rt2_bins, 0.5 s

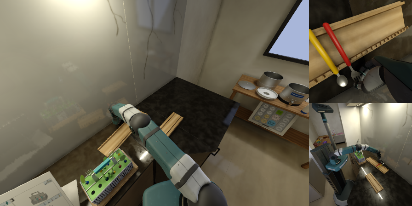R 694 397 26, 77 -7 -63, -55 43 -72, 9, tips 15 36 123, 24 60 125, 6 60 125. Base. Camera 22 165 820, 72 -7 -69, -10 -100 0

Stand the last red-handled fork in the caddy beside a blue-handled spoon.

0 128 128 128 128 128 128 255 128 130 128 128 124 128 128 123 128 128 128 128
